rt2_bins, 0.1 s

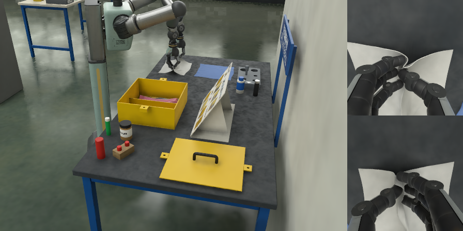R 410 -78 49, -1 -1 -100, -90 44 1, 1, tips 0 -13 143, 23 -4 145, 0 5 146, -23 -2 145. L 499 96 49, 1 0 -100, 90 -44 1, 0, tips 0 -2 143, 23 -8 146, 0 -19 146, -23 -8 145. Base. Camera -40 -2275 912, 18 85 -49, 98 -20 1

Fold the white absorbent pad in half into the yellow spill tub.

0 128 128 130 128 128 128 255 128 128 128 128 128 128 128 128 128 128 128 128 128 128 130 128 128 128 255 128 128 128 128 128 128 128 128 128 128 128 128 128 128 128
